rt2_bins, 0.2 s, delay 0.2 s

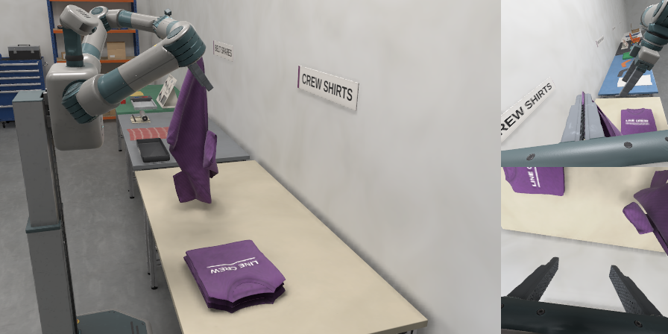R 524 -121 1455, 57 0 -82, 0 100 0, 97. L 553 143 1591, 44 -87 -23, -90 -40 -17, 3. Base. Camera 111 -1885 1750, 30 89 -33, 95 -32 1

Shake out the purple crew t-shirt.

0 120 103 128 129 128 128 48 128 127 128 128 128 128 246 128 128 128
